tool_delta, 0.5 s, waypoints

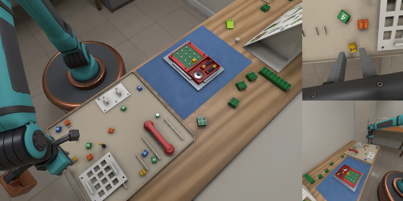R -294 591 68, 0 100 0, 73 0 -69, 27. Camera 646, -3 91 42, 100 3 0

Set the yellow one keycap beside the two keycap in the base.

R499500532500499500500
